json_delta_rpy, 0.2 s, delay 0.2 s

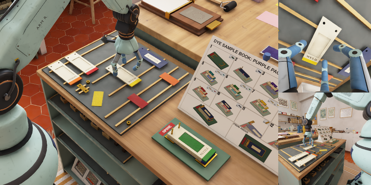R 532 86 48, 1 0 -100, 100 1 1, 71, tips 0 -62 147, 30 17 146, -29 17 147. Base. Camera -174 -638 880, 53 48 -70, 70 -72 3

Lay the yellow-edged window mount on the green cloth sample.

{"arm": {"position": {"x": -0.1, "y": 1.5, "z": -9.1}}}
